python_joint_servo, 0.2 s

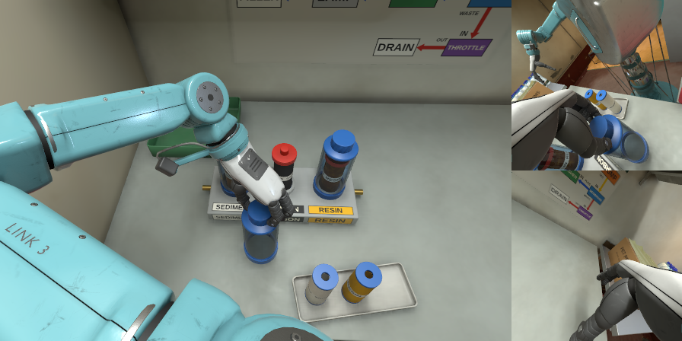R joints 96 37 -89 124 54 -89 87, 461 -105 258, 0 0 -100, 100 0 0, 96, tips 15 -12 123, 21 106 124, 4 106 125. L joints 58 102 -70 116 128 -64 -88, 280 393 192, 0 0 -100, -3 100 0, 35, tips 15 -23 124, 22 -73 125, 4 -73 125. Torso joints 348. Base. Camera 71 256 671, 48 32 -82, 53 -85 -2
right.servo_j([1.668, 0.638, -1.553, 2.159, 0.938, -1.553, 1.522])
right.gripper.move(0.096)
right.move_thumb(0.015, -0.012, 0.123)
right.move_index(0.021, 0.106, 0.124)
right.move_middle(0.004, 0.106, 0.125)
left.servo_j([1.006, 1.784, -1.227, 2.030, 2.242, -1.126, -1.538])
left.gripper.move(0.035)
left.move_thumb(0.015, -0.023, 0.124)
left.move_index(0.022, -0.073, 0.125)
left.move_middle(0.004, -0.073, 0.125)
torso.move(0.348)
base.move(0.000, 0.000, 0.000)

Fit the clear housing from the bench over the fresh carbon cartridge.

left.servo_j([1.109, 1.842, -1.193, 2.066, 2.269, -1.169, -1.384])
left.gripper.move(0.021)
left.move_thumb(0.018, -0.054, 0.114)
left.move_index(0.020, -0.051, 0.119)
left.move_middle(0.005, -0.062, 0.122)
